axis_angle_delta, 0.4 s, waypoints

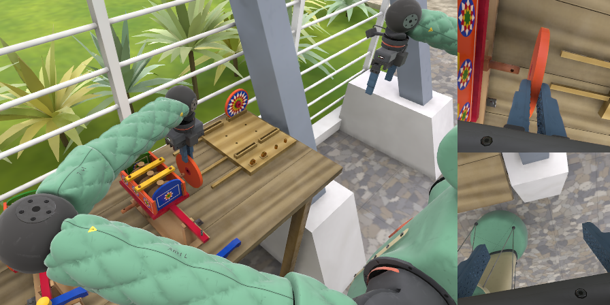R 449 -440 301, 0 0 -100, 0 -100 0, 110. L 750 107 126, 0 0 -100, 1 -100 0, 9. Base. Camera 103 526 833, 54 -50 -67, -68 -73 0

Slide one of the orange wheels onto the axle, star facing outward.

right position: 0.0 0.0 0.0
left position: -0.3 1.5 0.1; rotation: 0.10 0.15 -0.98 0.5; gripper: 0.0
base: 0.0 0.0 0.0
